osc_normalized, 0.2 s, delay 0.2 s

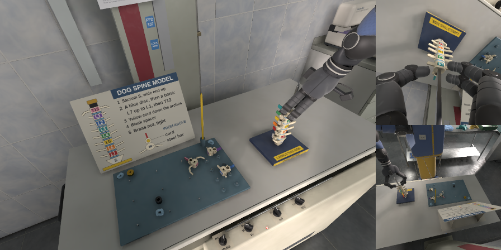R 582 -337 191, 35 10 -93, -28 96 0, 34, tips 0 -29 158, 15 27 160, -15 28 160. Base. Camera 264 183 616, 69 -27 -67, -44 -89 -9

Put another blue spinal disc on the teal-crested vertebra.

[-0.097, 0.025, 0.018, -0.025, 0.052, 0.031, 0.55, 0.000, 0.000, 0.000, 0.000, 0.000, 0.000, 0.000, 0.000, 0.000, 0.000, 0.000, 0.000]
